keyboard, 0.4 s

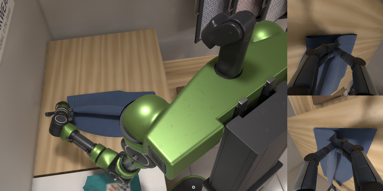R -6 1190 810, -7 84 53, 10 54 -84, 0, tips 0 -10 146, 12 5 146, -12 7 146. L -438 1220 855, -6 85 52, -10 -53 84, 0, tips 0 8 145, 12 -7 147, -12 -7 146. Base. Camera 1453, -4 79 61, 100 5 0

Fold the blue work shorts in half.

R> d4 f36 s21 i1 L> d2 f18 s12 i2
